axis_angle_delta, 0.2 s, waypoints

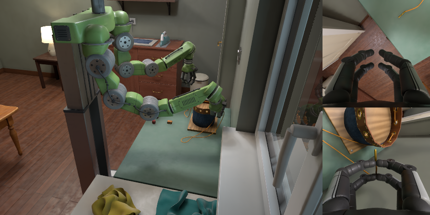R 655 7 967, 29 62 -73, 31 66 69, 0, tips 18 -8 130, 18 7 131, -18 6 131, -18 -7 131. L 486 444 932, 4 -1 -100, -79 -61 -2, 10, tips 19 13 147, 18 -13 146, -18 -13 146, -18 13 147. Base. Camera 441 -1184 1638, -8 87 -49, 100 9 0

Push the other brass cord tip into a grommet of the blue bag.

right position: 0.1 0.3 0.1; rotation: 0.90 -0.42 0.09 7.2; thumb: 0.0 0.7 -0.5; index: 0.0 -1.1 -0.7; middle: 0.0 -1.3 -0.8; ring: 0.0 1.2 -0.7
left position: 4.0 -6.6 1.9; rotation: 0.03 -0.08 -1.00 31.6; gripper: 1.0; thumb: 0.0 -0.1 -0.1; index: 0.0 0.0 0.0; middle: 0.0 0.0 0.0; ring: 0.0 0.0 0.0
base: -0.1 0.0 0.0
